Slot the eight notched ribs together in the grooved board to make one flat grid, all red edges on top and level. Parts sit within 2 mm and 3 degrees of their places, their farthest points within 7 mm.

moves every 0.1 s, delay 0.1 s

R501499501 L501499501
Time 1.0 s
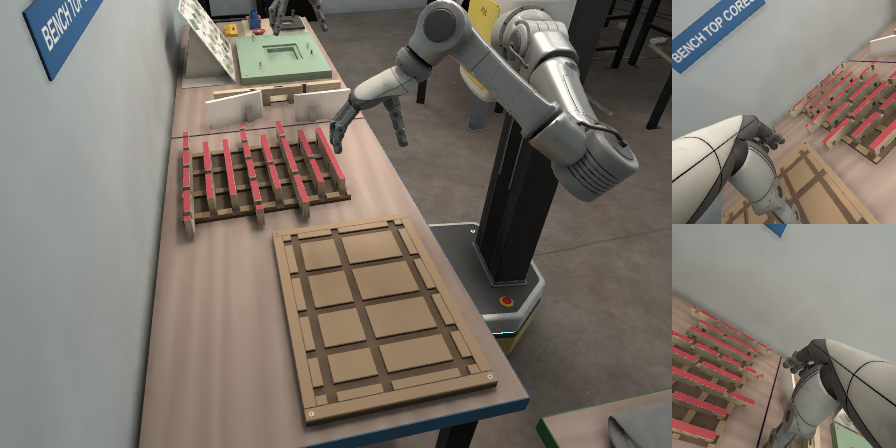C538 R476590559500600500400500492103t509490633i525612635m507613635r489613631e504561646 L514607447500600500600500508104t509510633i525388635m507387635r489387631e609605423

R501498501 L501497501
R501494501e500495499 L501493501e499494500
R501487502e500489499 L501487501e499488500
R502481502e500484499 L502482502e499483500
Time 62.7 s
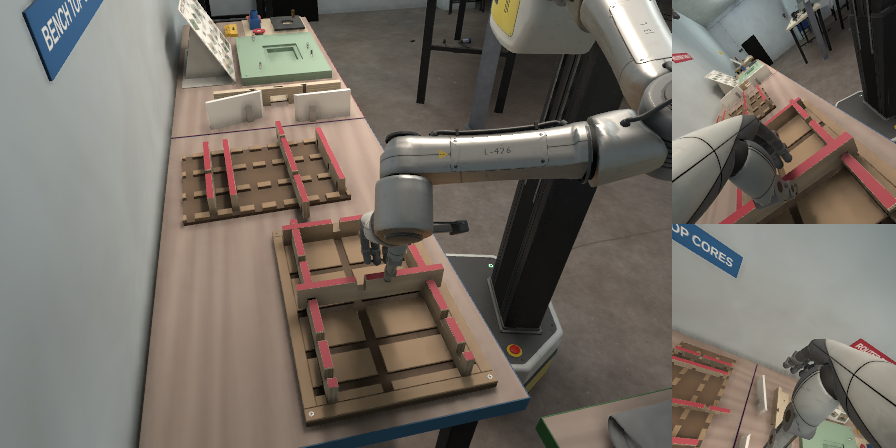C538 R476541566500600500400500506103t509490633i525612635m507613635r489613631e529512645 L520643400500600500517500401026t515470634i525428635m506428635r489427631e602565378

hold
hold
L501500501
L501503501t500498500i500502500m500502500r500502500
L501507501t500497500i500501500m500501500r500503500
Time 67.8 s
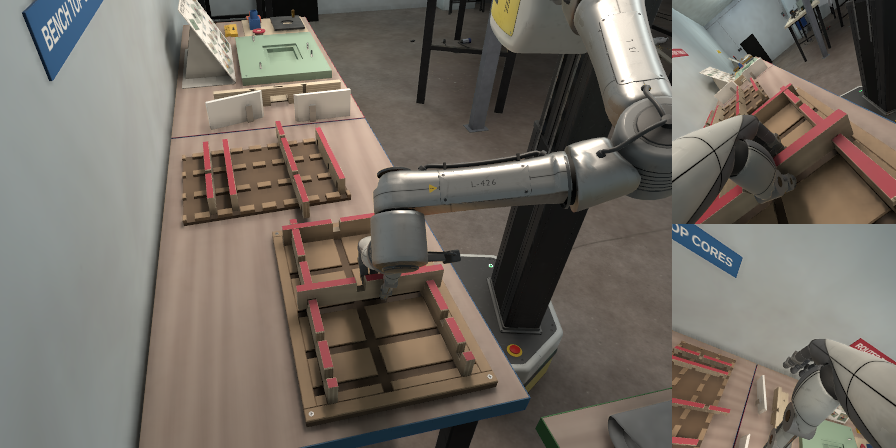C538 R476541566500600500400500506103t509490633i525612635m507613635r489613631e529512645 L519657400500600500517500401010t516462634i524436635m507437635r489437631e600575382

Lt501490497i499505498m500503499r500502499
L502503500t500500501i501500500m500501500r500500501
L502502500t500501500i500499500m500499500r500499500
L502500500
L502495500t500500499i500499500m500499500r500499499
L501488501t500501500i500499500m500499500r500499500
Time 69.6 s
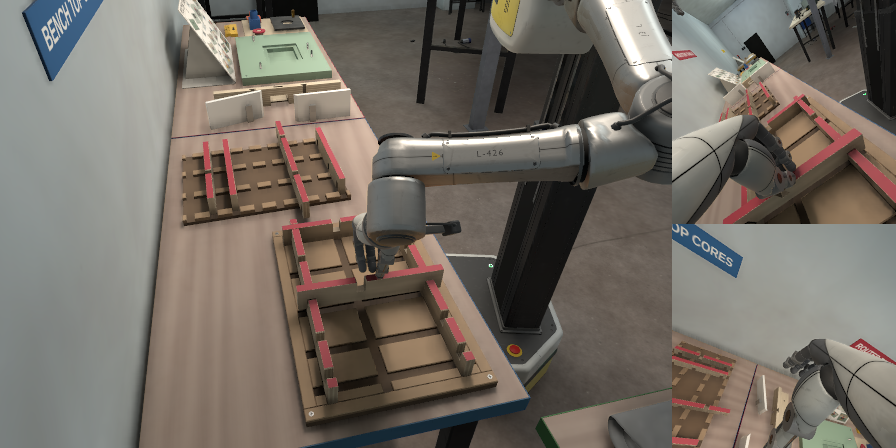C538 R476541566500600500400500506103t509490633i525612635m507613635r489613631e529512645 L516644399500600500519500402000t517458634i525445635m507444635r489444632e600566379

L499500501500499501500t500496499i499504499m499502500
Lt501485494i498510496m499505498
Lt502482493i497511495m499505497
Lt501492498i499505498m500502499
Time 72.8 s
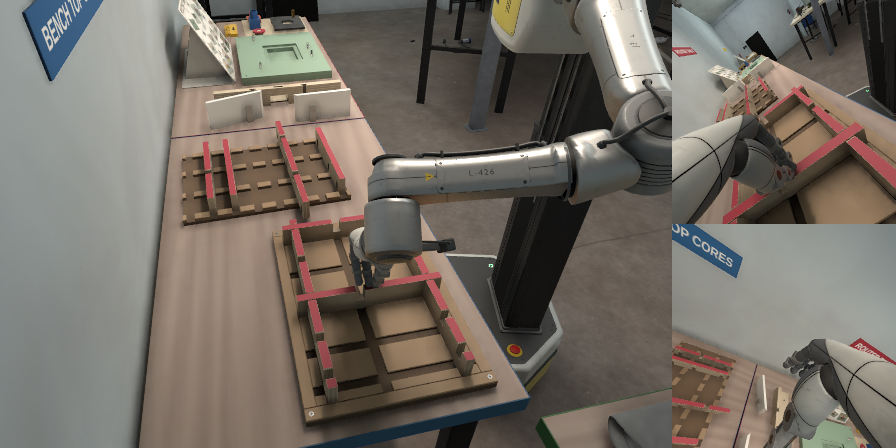C538 R476541566500600500400500506103t509490633i525612635m507613635r489613631e529512645 L515651399499600500520501402000t518451633i528447635m506449634r489445631e598572381

L503497500t502478490i493511495
L503495501t502479490
L502493501t502479490
L502493501t501483492i494513494m500504498
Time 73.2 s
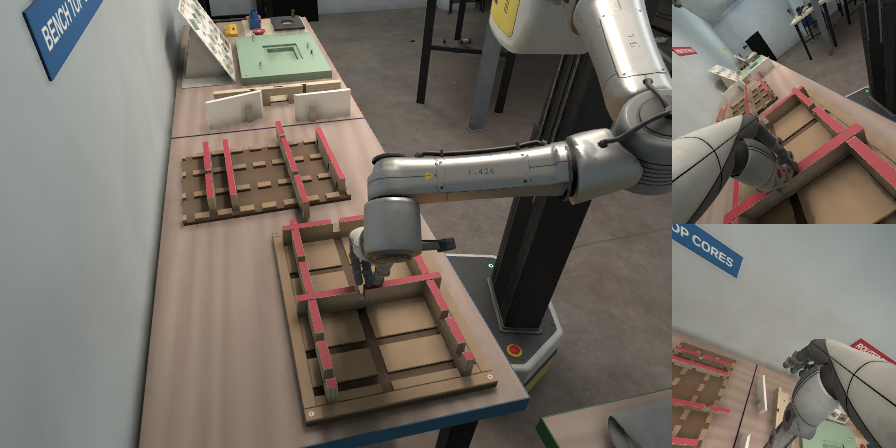C538 R476541566500600500400500506103t509490633i525612635m507613635r489613631e529512645 L515650399500600500521500402000t519449632i528445636m506449633r489445631e599571380

L501495501t502492496i496508497m500501500
Lt500501499i497503499m500499501
Lt499504500i498501499m500498501
Li498502499m500498501
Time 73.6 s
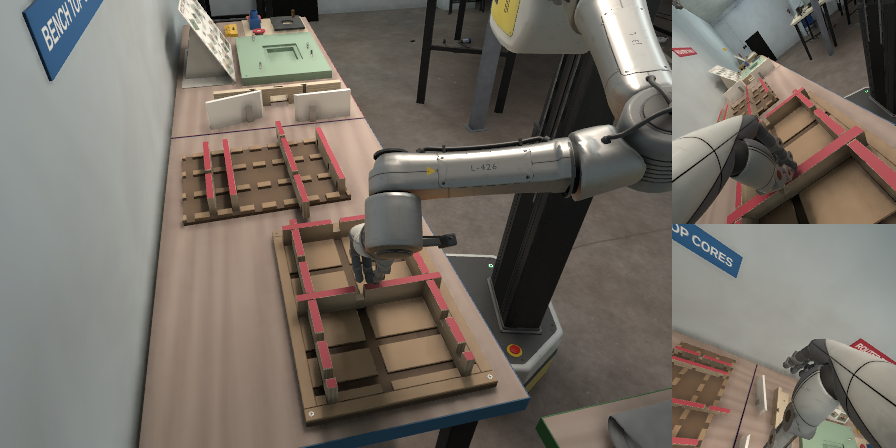C538 R476541566500600500400500506103t509490633i525612635m507613635r489613631e529512645 L515649399500600500520500402000t518452632i527444636m506448634r489445631e599570380

Lt500502500i499501500
hold
L501498501m500497501
L500496502t499505501i501497500m500493502r500495500
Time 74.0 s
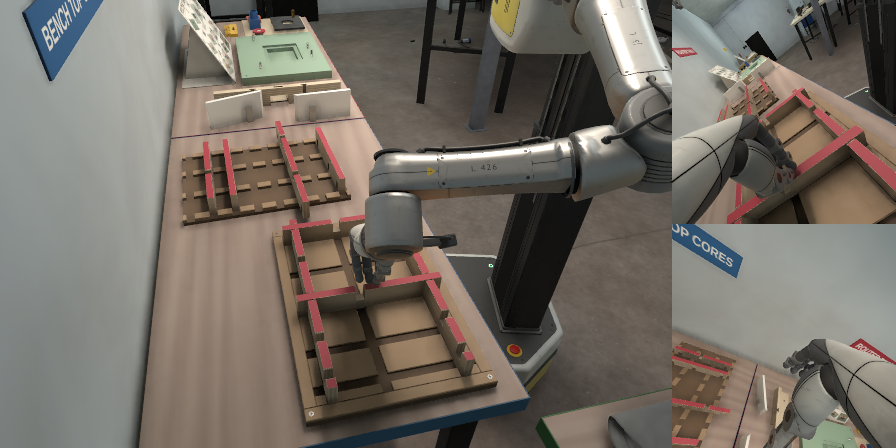C538 R476541566500600500400500506103t509490633i525612635m507613635r489613631e529512645 L515649399499600500520500402000t518454632i526444636m506448634r489445631e599570380

L498493504500499500500t498513501i501490500m500491501r500492500
L493489510500496500500t497517501i502485501m500487500r500487500
L486487518500493500500i500486500m500487500r500491499
L476488528500489500500i499492499m500489500r500491500
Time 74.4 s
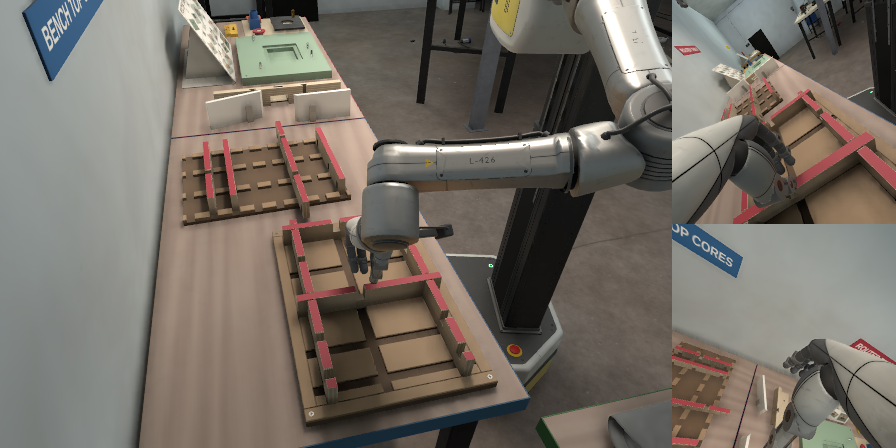C538 R476541566500600500400500506103t509490633i525612635m507613635r489613631e529512645 L513646401500600500524500403018t516468633i527432637m506436635r489434631e599569380

L468490537500485500500t500502500i498497499e482505503
L461494545500481500500m500498500
L455497552500478501500t500499500i499500500
L452499555500477501500
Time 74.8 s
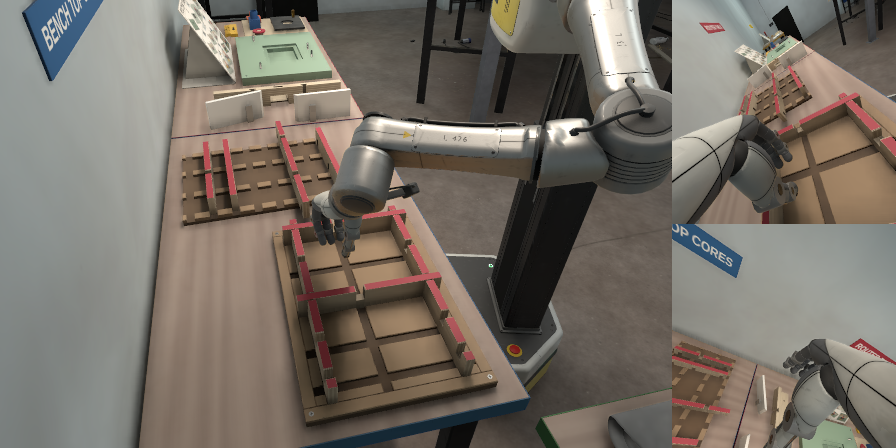C538 R476541566500600500400500506103t509490633i525612635m507613635r489613631e529512645 L498643418501600500547499412028t515472633i525427636m506428635r489428631e592571381

L452499557500477501500t500499501i500501500e465537523
L451499558500477501500i500501500e462544532
L451498557500477502500e459546540
L450498557499476502500
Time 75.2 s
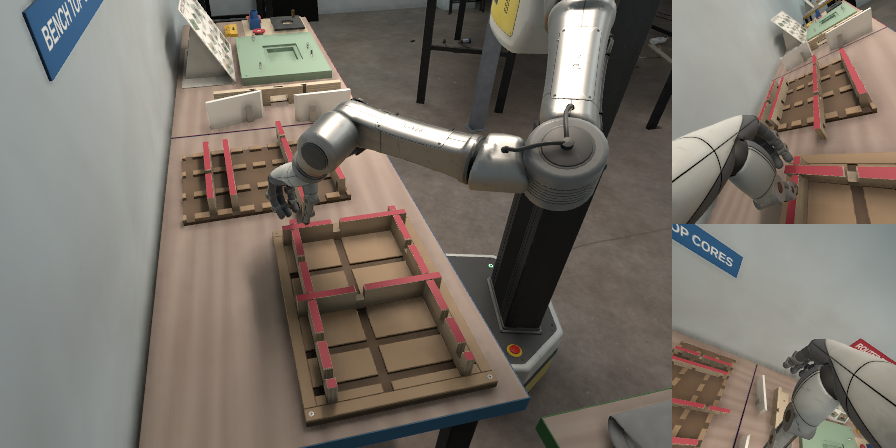C538 R476541566500600500400500506103t509490633i525612635m507613635r489613631e529512645 L477643441502600500574499432027t515471634i525428636m506428635r489428631e577585390

L450499557499476502500
L451499558500477501500
L451500558500477501500
L451500557499476501500
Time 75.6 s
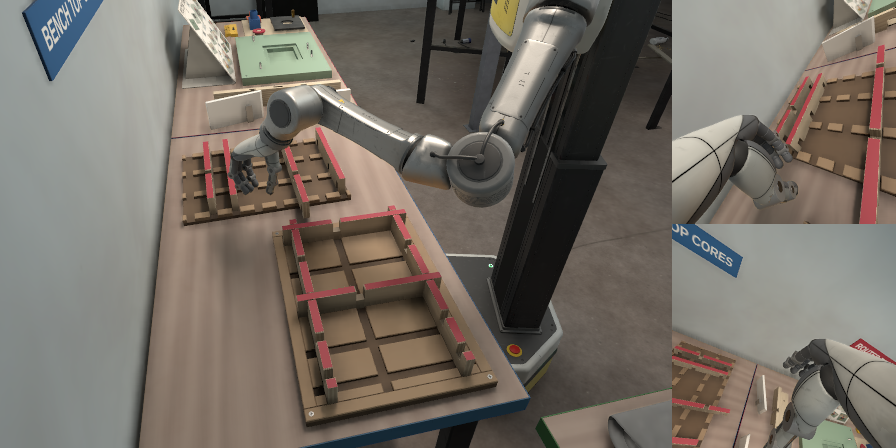C538 R476541566500600500400500506103t509490633i525612635m507613635r489613631e529512645 L455643465502600501592499461027t515471634i525428636m506428635r489428631e558602412

L451499557499476501500
L452499556499477501500
L454500555499478502500
L459503549498480502500
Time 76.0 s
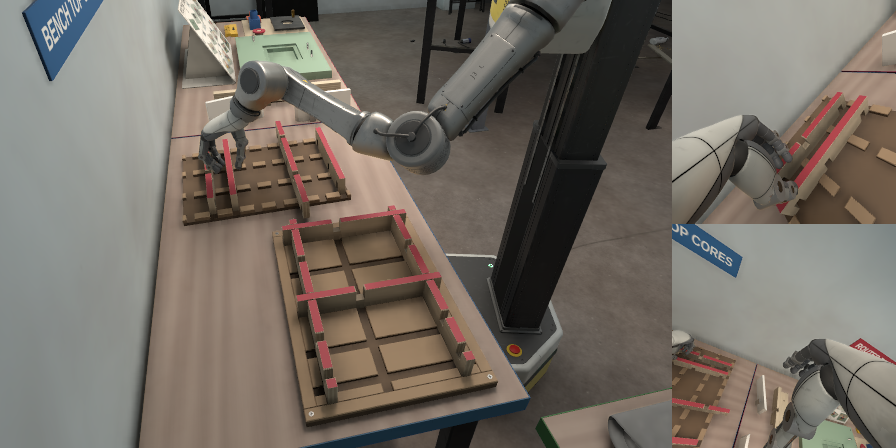C538 R476541566500600500400500506103t509490633i525612635m507613635r489613631e529512645 L433643489502600501600498495027t515471634i525428636m506428635r489428631e538606442

L465506542498483501500
L474509532499487501500
L483511521500491501500
L492511510500494501500
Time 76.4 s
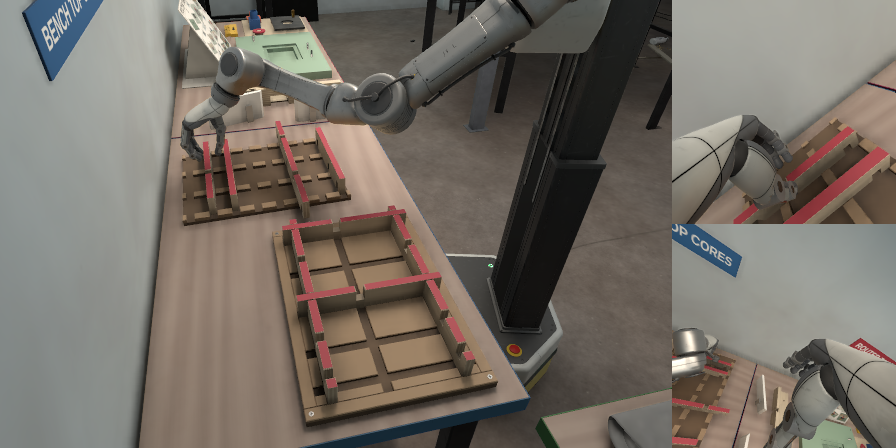C538 R476541567500600500400500506103t509490633i525612635m507613635r489613631e529512645 L419646505501600500598499518027t515471634i525428636m506428635r489428631e524599468

L497508504
hold
L501501499
hold
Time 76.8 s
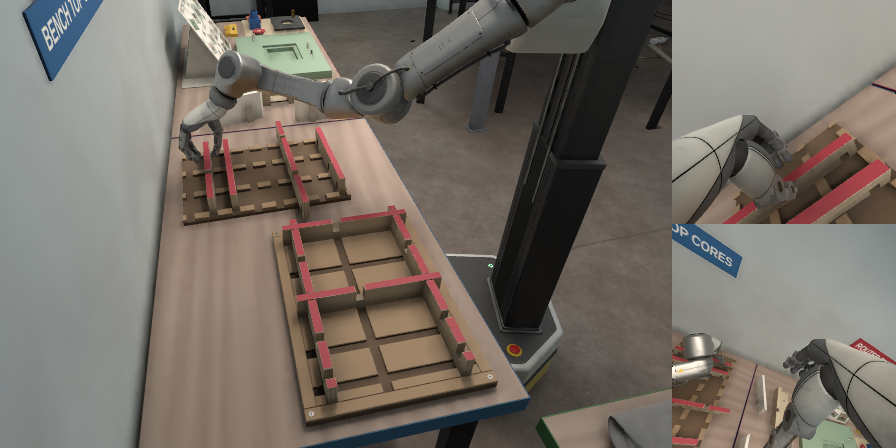C538 R476541567500600500400500506103t509490633i525612635m507613635r489613631e529512645 L417649507501600500598499522027t515471634i525428636m506428635r489428631e523597475

L502500499
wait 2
L502499498
hold
L502499498
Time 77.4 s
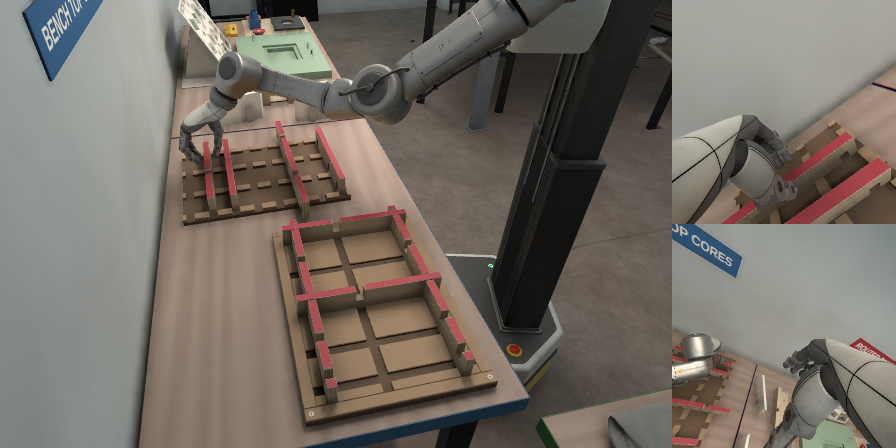C538 R476541567500600500400500506103t509490633i525612635m507613635r489613631e529512645 L417649507501600500598499522027t515471634i525428636m506428635r489428631e523597474

hold
hold
hold
L501501499
L501504499t500498500i500502500m500501500r500502500
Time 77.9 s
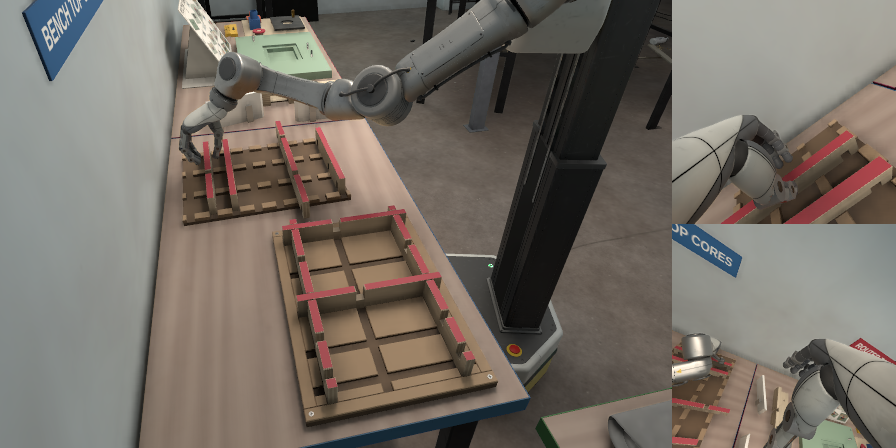C538 R476541567500600500400500506103t509490633i525612635m507613635r489613631e529512645 L417650507501600500598499522027t515471634i525428636m506428635r489428631e523597474

L501507500t500497500r500503500
L501510500500500501500t501492498i499505499m500502499r500506500
L501511499t500497500i500503500m500502500r500502500
L502512499t501496500i500505500m500504500r500504500
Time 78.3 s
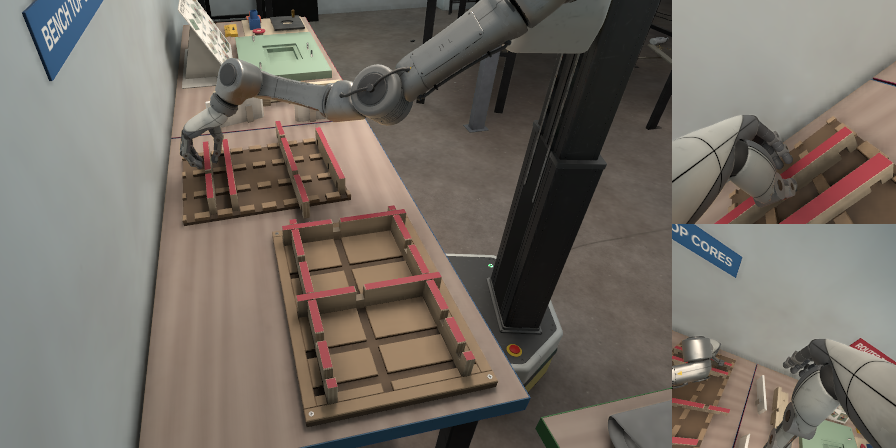C538 R476541567500600500400500506103t509490633i525612635m507613635r489613631e529512645 L417654507500600500598500522019t516466634i525432635m506429635r489432631e523598475

L502508500r500505500
L502504500t501497500i500505500m500504500
L501501499t500499500i500501500m500504500r500505500
L502501499t500501500m500504500r500500499
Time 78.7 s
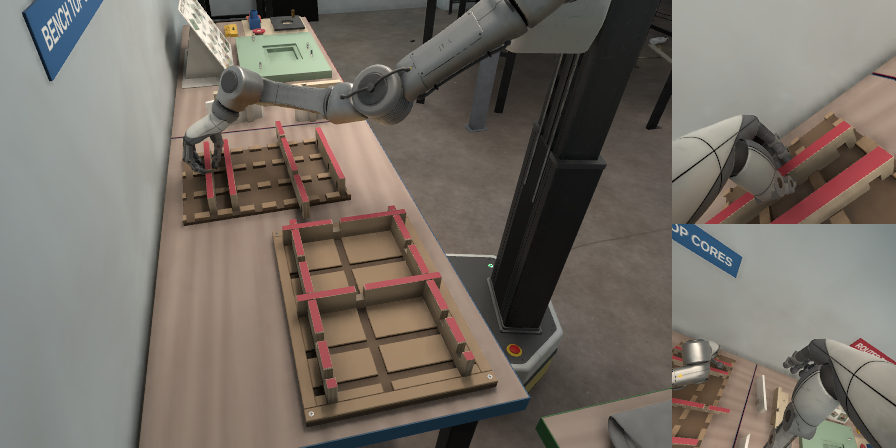C538 R476541567500600500400500506103t509490633i525612635m507613635r489613631e529512645 L417657507500600500598500522014t516464634i525435636m506434635r489437632e524598476

Lm500504500r500499500
Lm500505500
Lt501494499i499504499m500501500
Lt501485496i499508498m500502499r500502499
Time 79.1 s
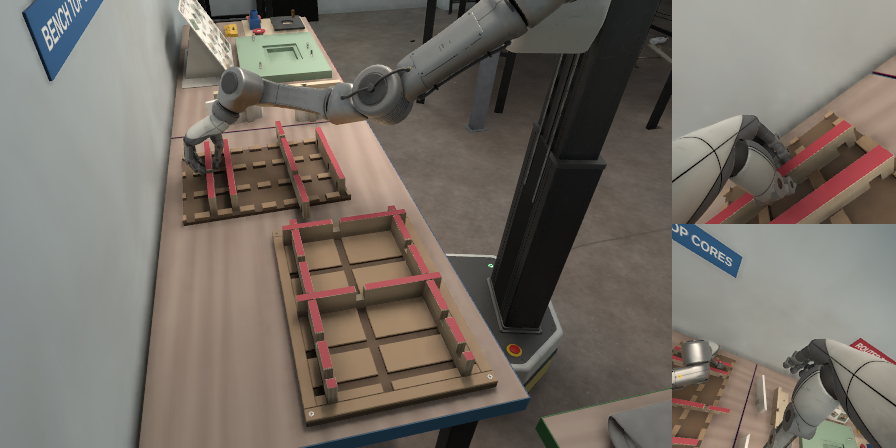C538 R476541567500600500400500506103t509490633i525612635m507613635r489613631e529512645 L417657507500600500598500522013t516466634i525435636m506437636r489436632e524598477

Lt502478493i498511496m500504497r500504499
L501495500t502479492i498512495m500506496
L501491500t502479492i498513495m500507496
L501482499t502479493m500507497r500503499
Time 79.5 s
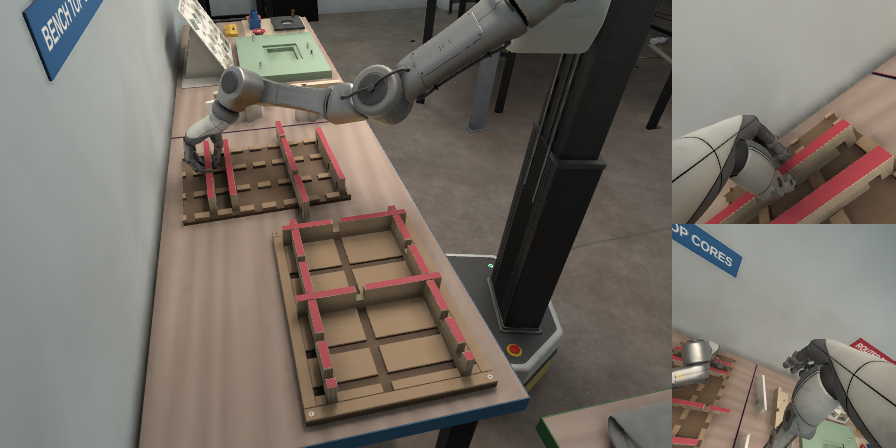C538 R476541567500600500400500506103t509490633i525612635m507613635r489613631e529512645 L417657507500600500598500522010t516463634i524437635m506437635r489437632e524598477

L502475499t502480493
L502470499t502479493
L502469498t502479493r500503499e493491494
L503470497t502479492e493492492
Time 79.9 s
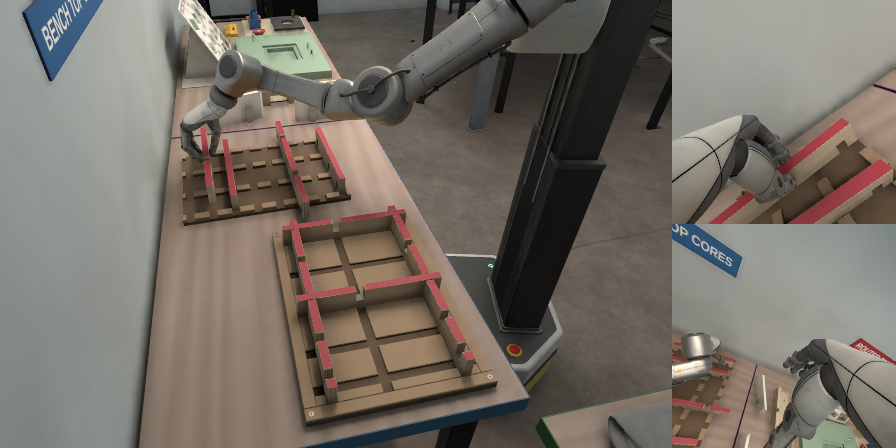C538 R476541567500600500400500506103t509490633i525612635m507613635r489613631e529512645 L417648507500600500598500522010t516463634i524437635m507437635r489437631e523598474

L505472495500502500500t502479492
L510478488500504500500t501479492
L515484482500506499500t501480492
L522492471500508499500t501480492
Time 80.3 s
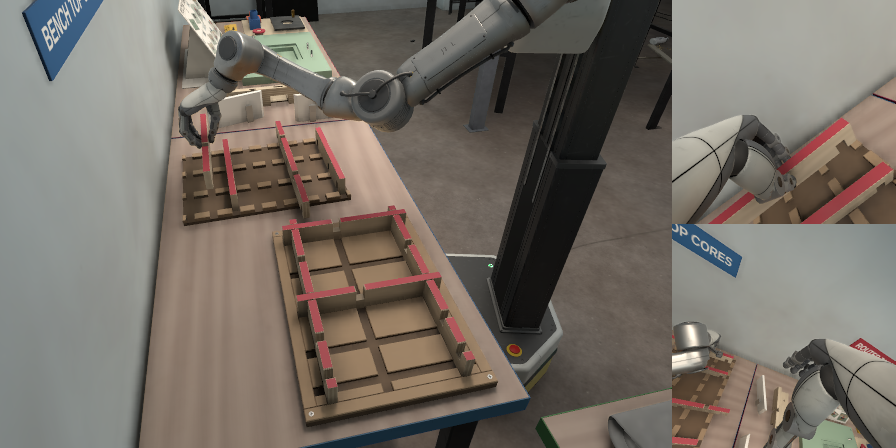C538 R476541567500600500400500506103t509490633i525612635m507613635r489613631e529512645 L420636503499600500598501518010t516463634i524437635m507437635r489437631e523598468

L528497463500511500500t501480492
L534499455500514500500t501480493
L539499449500516499500t501479493r500503499
L543500444500518499500t501479493e537505436
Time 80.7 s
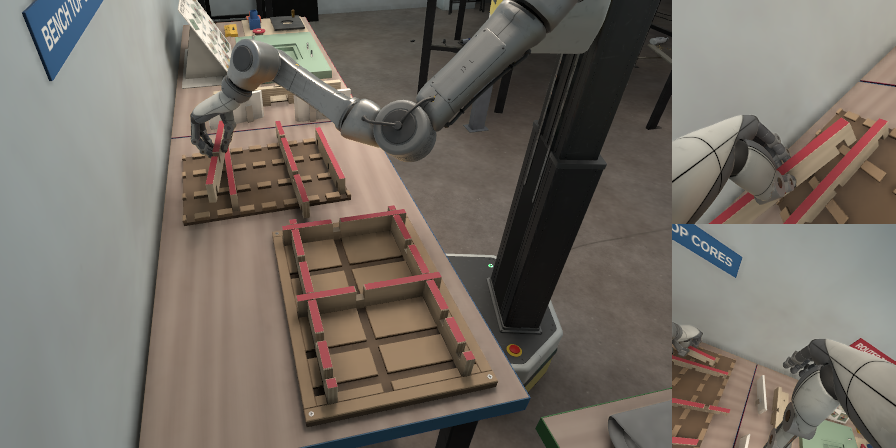C538 R476541566500600500400500506103t509490633i525612635m507613635r489613631e529512645 L432635487499600500600501500010t516463634i524437635m507437635r489438631e532604450

L546500441500519499500t501479493
L547499440500519499500t501479493
L547499440500519499500t501479493
L546499440500519499500t501479492
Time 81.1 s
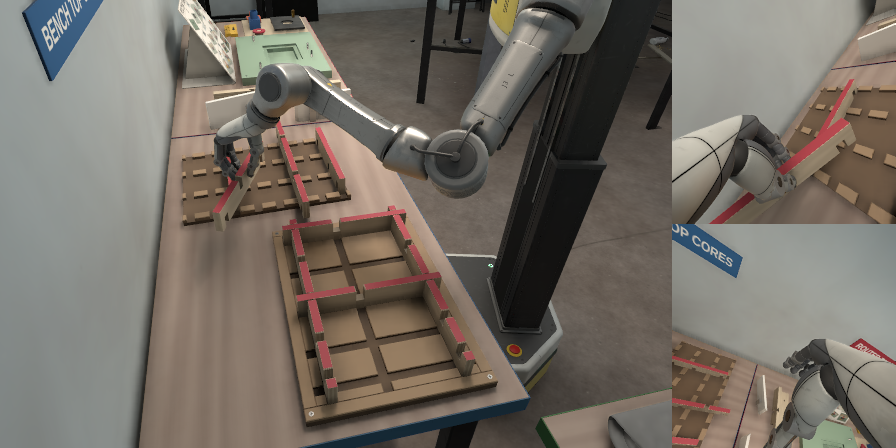C538 R476541566500600500400500506103t509490633i525612635m507613635r489613631e529512645 L451635462499600499596501473010t516463634i524437635m507437635r489438631e551605422

L546499440500519499500t501479492
L546499441500519499500t501479492
L546499440500519499500t501479492
L546499440500519499500t501480493
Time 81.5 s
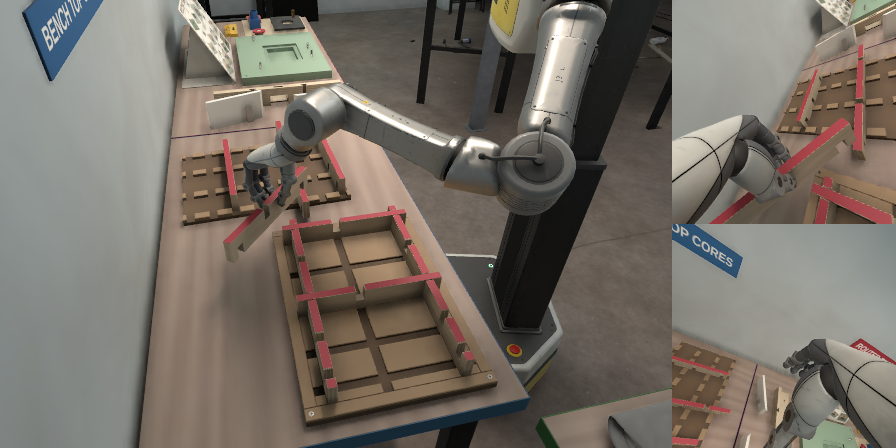C538 R476541566500600500400500506103t509490633i525612635m507613635r489613631e529512645 L470635437499600499585500447010t516463634i524437635m507437635r489438631e572595398

L546498440500519499500t501480493e538463470
L546498440500519499500t501480493i499512496e535469478
L546499441500518499500t501479493e530472483
L546499441500519500500t501480493
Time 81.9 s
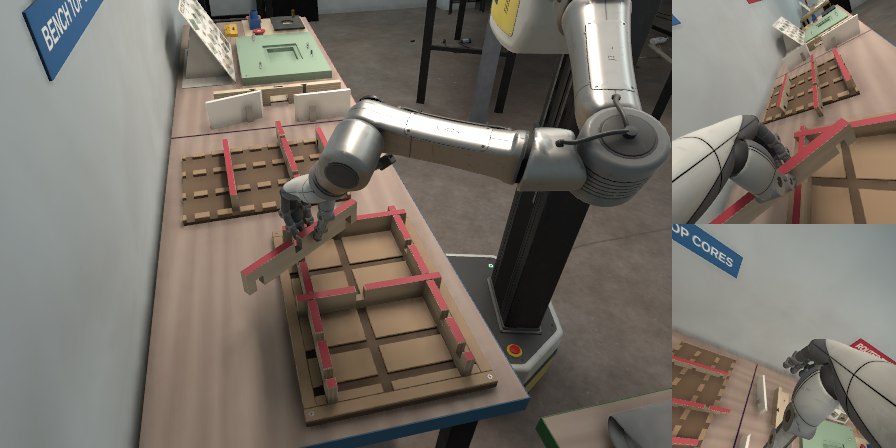C538 R476541566500600500400500506103t509490633i525612635m507613635r489613631e529512645 L490635411499600499566500425010t516463634i525437635m507437635r489438631e590579384

L546498440500519499500t501479492r500504499
L546498441500518499500t501479492
L545498443500518499500t501479492
L542499446500517499500t501479492
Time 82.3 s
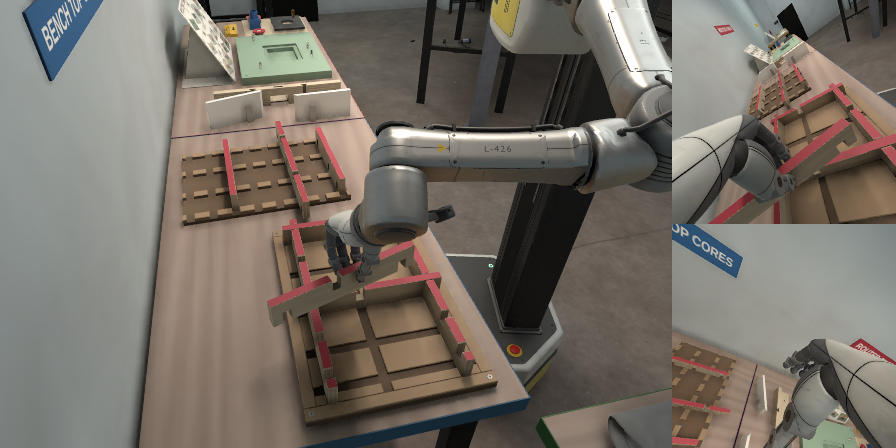C538 R476541566500600500400500506103t509490633i525612635m507613635r489613631e529512645 L509635386499600500543500410010t516463634i525437635m507437635r489438632e600570380

L538499451499515499500t500479492
L532502460499513499500t500479492
L527504468499510499500t500479493r500505498
L520507477499507499500t500479493
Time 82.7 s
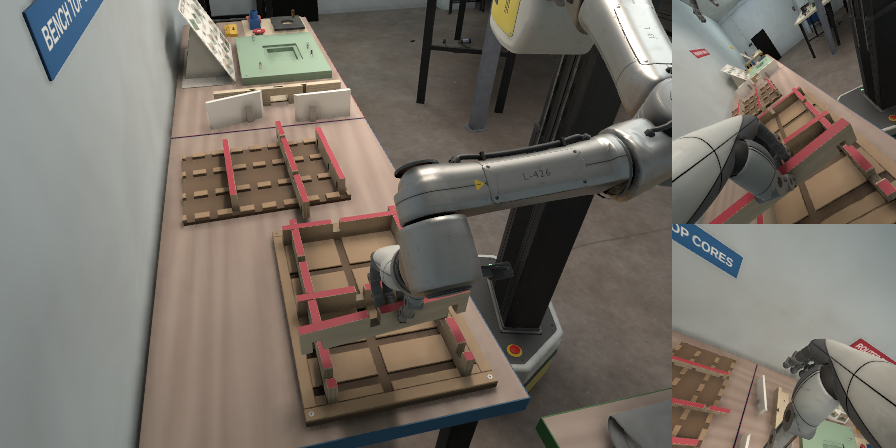C538 R476541566500600500400500506103t509490633i525612635m507613635r489613631e529512645 L522635369498600500525500403010t516463634i525437635m507437635r489438632e602567379

L513509485499505499500t500479493
L508511492t501479492r500504498
L504511497t501479492
L502508499t501479492
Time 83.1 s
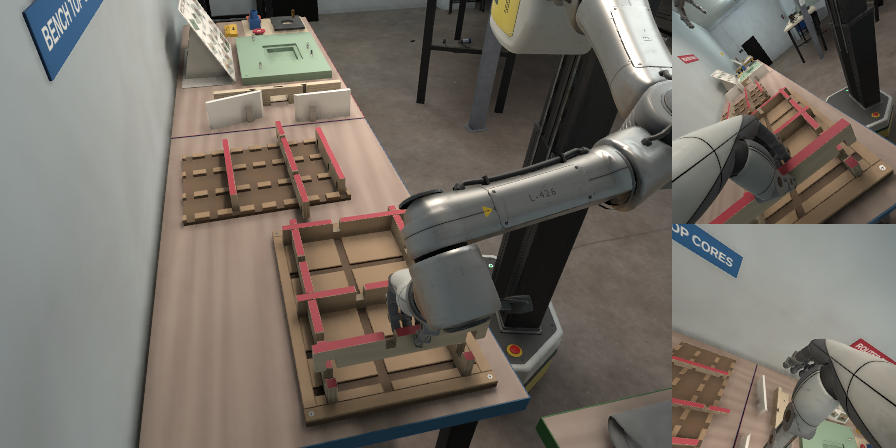C538 R476541566500600500400500506103t509490633i525612635m507613635r489613631e529512645 L528640361499600500517500401010t516463634i525437635m507437635r488438631e600568379

L501503500t500479493r501503499
L502500501t500479493
L502499501t500479493
Lt500479493
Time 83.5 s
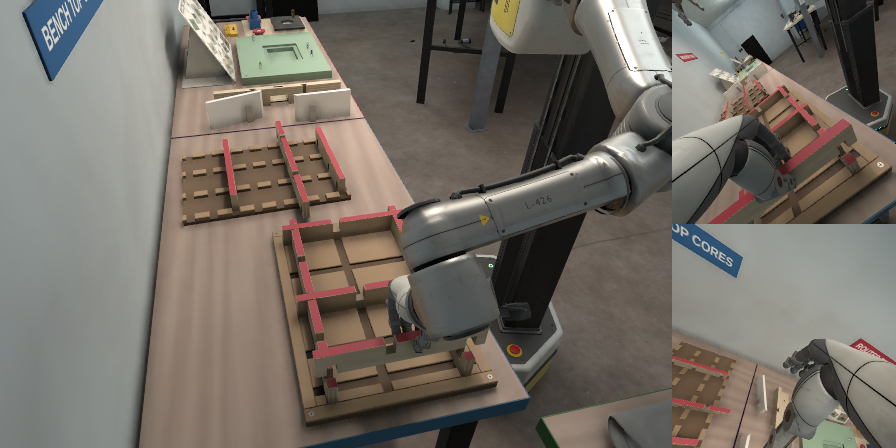C538 R476541566500600500400500506103t509490633i525612635m507613635r489613631e529512645 L528642361500600499517499401010t516463634i525437635m507437635r489438632e600570380

Lt500479492
Lt500479492
Lt501479492
Lt500479493
Lt501479493
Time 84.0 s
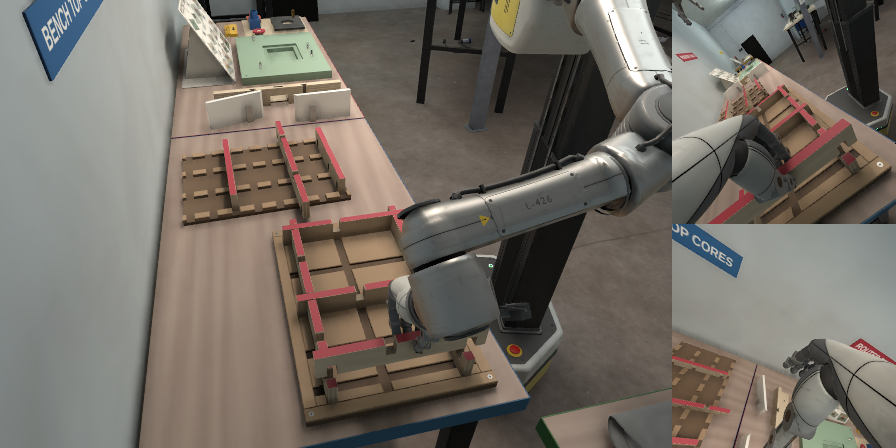C538 R476541566500600500400500506103t509490633i525612635m507613635r489613631e529512645 L528642361500600499517499401010t516463634i525437635m507437635r489438632e600570380

L501498502t501479493
L501498503t501479493
Lt501479493
Lt501479493
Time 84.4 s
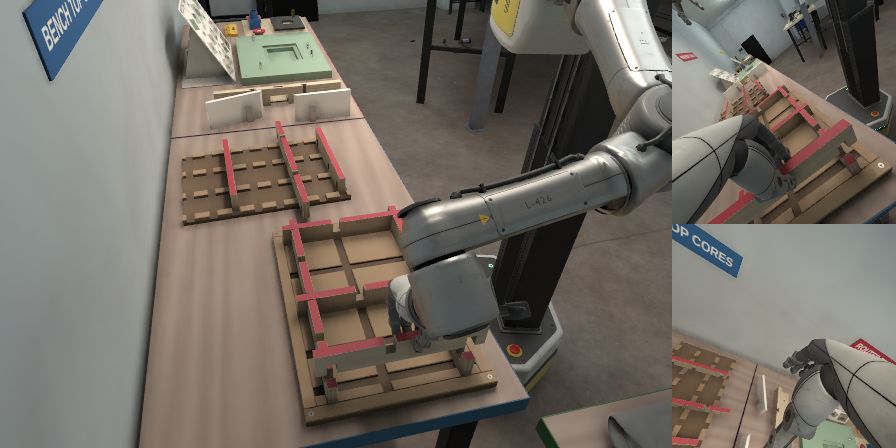C538 R476541566500600500400500506103t509490633i525612635m507613635r489613631e529512645 L528642361500600499517499401010t516463634i525437635m507437635r489438632e600570380

L501497501500501501500t501479492
Lt501479492
L501498501t501479492
L501499502499499501500t501479493
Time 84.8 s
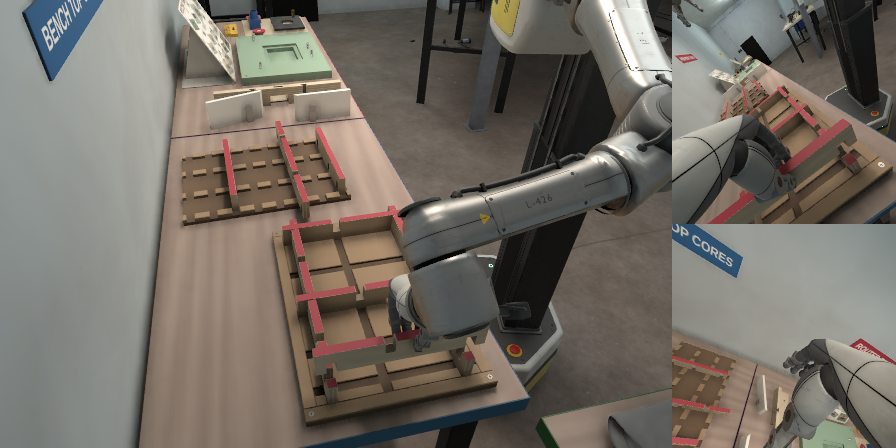C538 R476541566500600500400500506103t509490633i525612635m507613635r489613631e529512645 L528642361499600499516500401010t516463634i525437635m507437635r489438632e600570380

L500501502498499501500t501479493
L500504502498499502500t501479493
L500507501t501479493
L501509501t501479492r500504498
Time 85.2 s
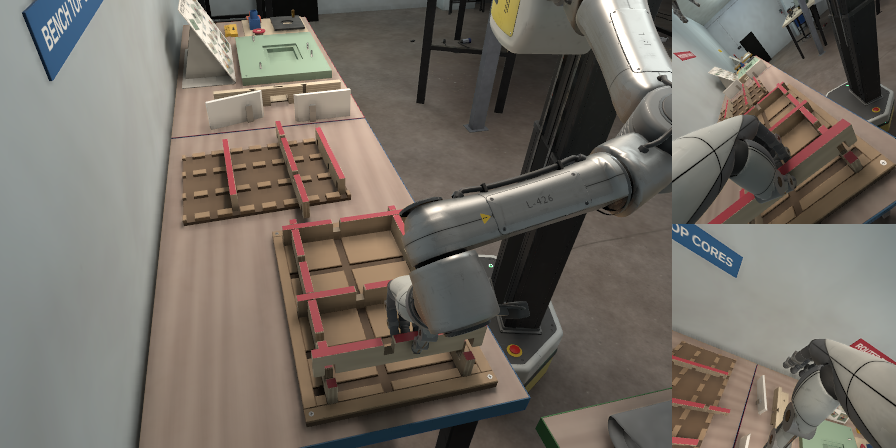C538 R476541566500600500400500506103t509490633i525612635m507613635r489613631e529512645 L527644361497600497518498402010t516463634i525437635m507437635r489438632e601570380

L501510501t501479492
L501510501t501479492
L501509501t501479493r500503499
L502506501t501479493
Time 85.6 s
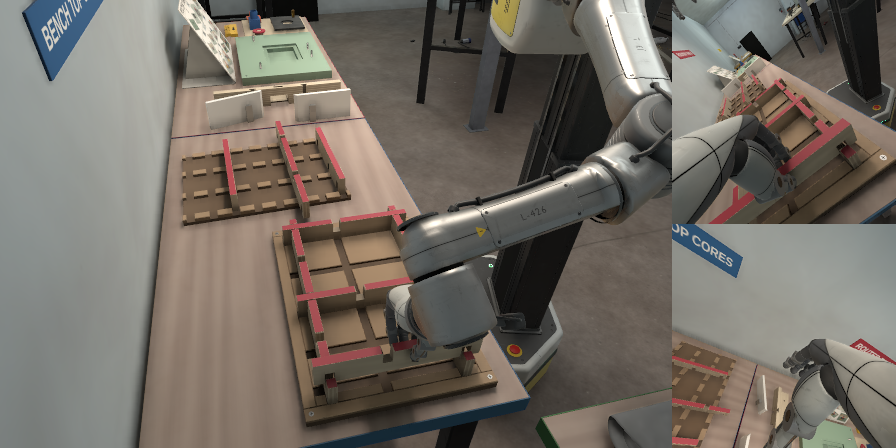C538 R476541566500600500400500506103t509490633i525612635m507613635r489613631e529512645 L527649361497600497518498402010t516463634i525437635m507437635r489438631e600573381

L502505501t501479492
L501505500t501478492m499505498
L500503500t501478492
L499501501t501478492
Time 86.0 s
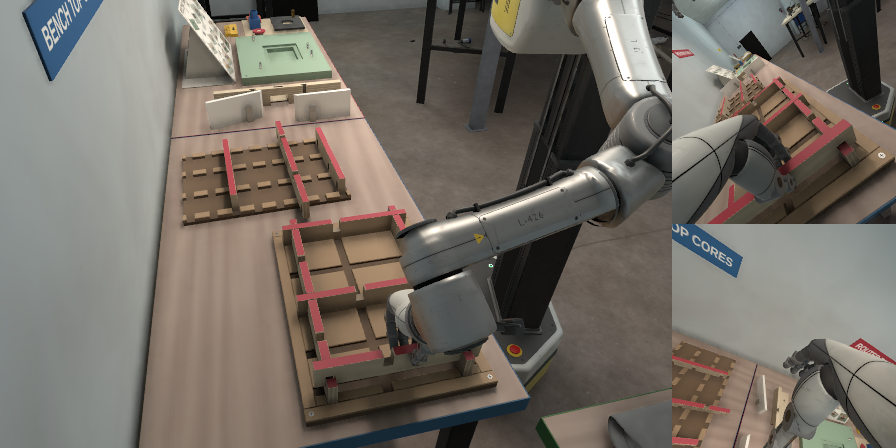C538 R476541566500600500400500506103t509490633i525612635m507613635r489613631e529512645 L527651361497600497518498402010t516464634i525438635m506438635r489438631e599574382

L500500503t501478492
L501500504t501479492
L501500504t501478492
L502500502t501478492
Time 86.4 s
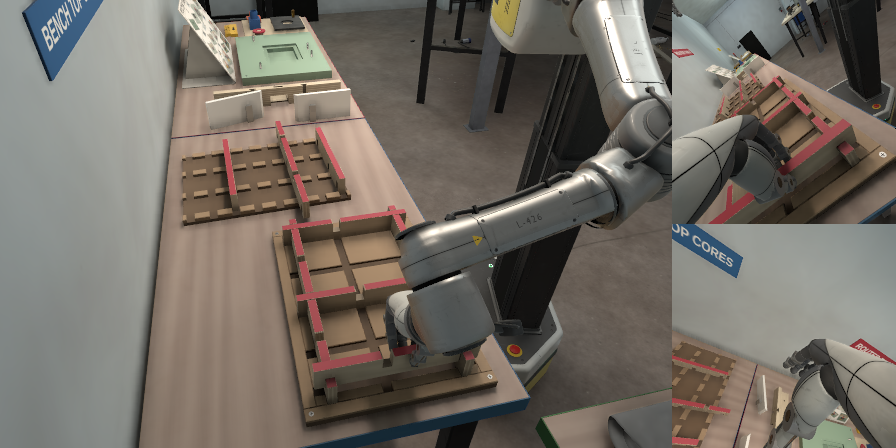C538 R476541566500600500400500506103t509490633i525612635m507613635r489613631e529512645 L527652361497600497518498402010t516464634i525438635m506438635r489439631e599575382

L503500500t501478492
L502501499t501478492
L501502499t501478492
L500504501t501478492
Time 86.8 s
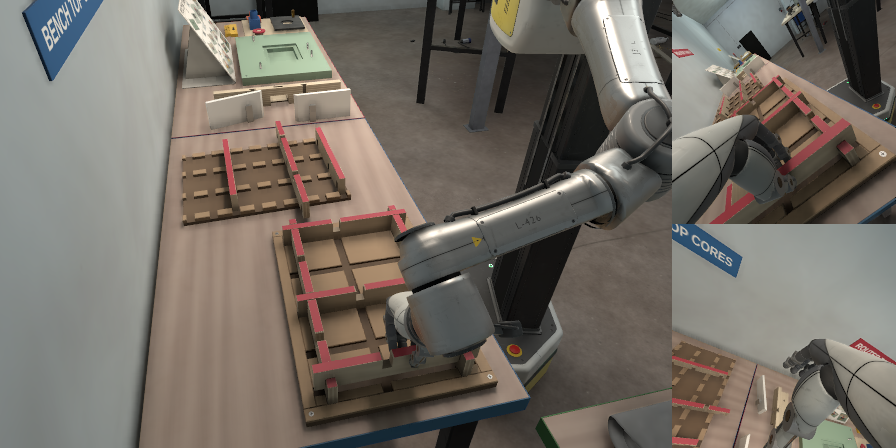C538 R476541566500600500400500506103t509490633i525612635m507613635r489613631e529512645 L527652361497600497518498402010t516464634i525438635m506438635r489438631e599575382

L500506502t501478492
L501509502t501478492
L501512502t501478492
L501512501t501478492
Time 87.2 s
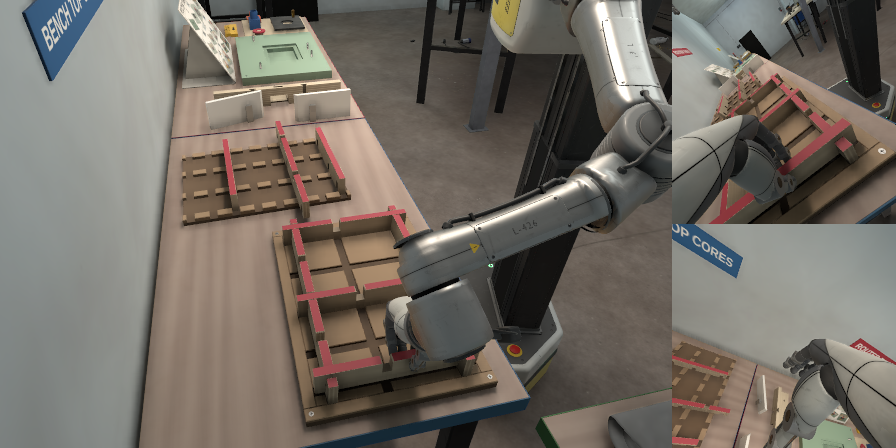C538 R476541566500600500400500506103t509490633i525612635m507613635r489613631e529512645 L527655361497600497518498402010t516464634i525438635m506438635r489438631e598577383

L501508501t501478492
Lt501478492
L501504501t501478492
Lt501478492
